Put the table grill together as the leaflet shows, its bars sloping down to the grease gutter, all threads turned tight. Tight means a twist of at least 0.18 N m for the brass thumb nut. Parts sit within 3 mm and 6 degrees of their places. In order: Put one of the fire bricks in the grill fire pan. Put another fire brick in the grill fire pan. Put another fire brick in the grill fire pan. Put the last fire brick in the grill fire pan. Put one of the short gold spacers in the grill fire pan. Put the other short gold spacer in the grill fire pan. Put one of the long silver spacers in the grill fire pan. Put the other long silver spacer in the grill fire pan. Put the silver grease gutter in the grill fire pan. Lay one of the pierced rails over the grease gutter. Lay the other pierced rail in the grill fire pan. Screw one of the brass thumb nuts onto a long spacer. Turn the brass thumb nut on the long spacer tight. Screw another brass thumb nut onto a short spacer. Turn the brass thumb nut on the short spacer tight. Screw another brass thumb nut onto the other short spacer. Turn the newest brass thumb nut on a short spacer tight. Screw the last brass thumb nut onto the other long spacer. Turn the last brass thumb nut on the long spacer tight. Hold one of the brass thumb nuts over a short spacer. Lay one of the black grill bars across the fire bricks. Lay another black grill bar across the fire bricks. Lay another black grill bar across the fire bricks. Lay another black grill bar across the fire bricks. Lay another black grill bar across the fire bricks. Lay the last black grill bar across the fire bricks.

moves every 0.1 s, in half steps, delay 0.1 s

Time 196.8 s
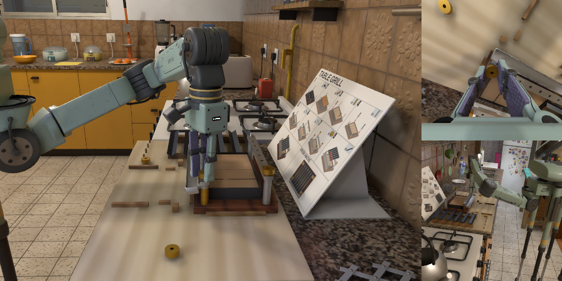C520 R499573414500600500471500596023e457541488

R499500502500626500500e499500502
R499500502500624500500e504510502
R499500502500626500500e499502502
R499500502499624502500e499502502
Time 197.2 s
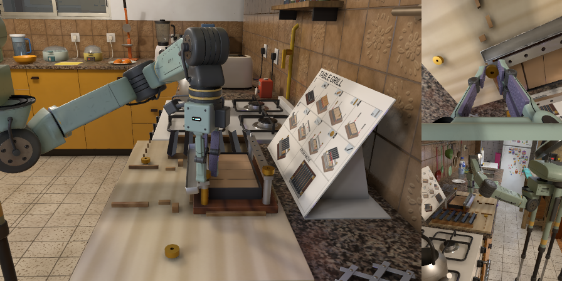C520 R499573414500600500556500583023e457541488

R499500502499624502500e496494503
R501500503500626500500e498500504
R501500503498626499500e496494503
R501500503500626500500e503506499
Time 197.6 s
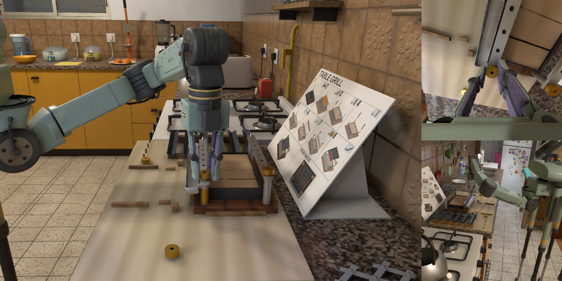C520 R499573414500600500599500511023e456541489

R502500501500628500500e500500500
R502500501500626500500e503506499
R502500501500624500500e497494501
R502500501500626500500e500502500
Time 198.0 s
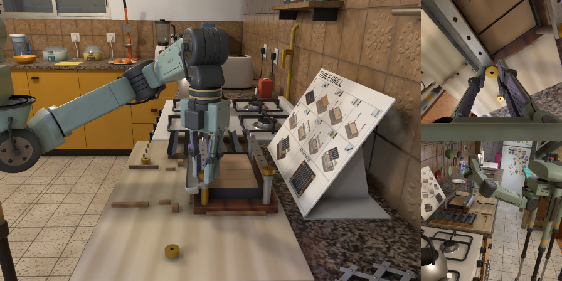C520 R499573414500600500571500430023e457541489

R502500501500628500500e500500500
R502500501500624500500e500500500
R502500501498624499500e496494503
R502500501498624499500e499500502
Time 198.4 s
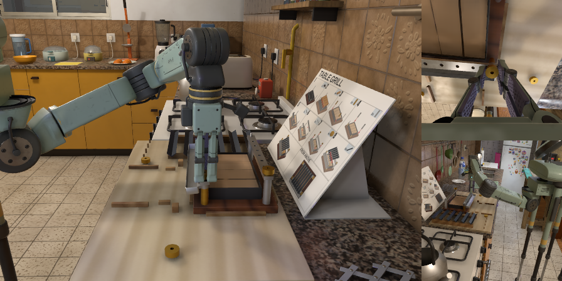C520 R499573414500600500489500401023e457541489

R502500501500616500500e504512500
R500500500500578500500
R500500500500524500510
R500498500500456500500
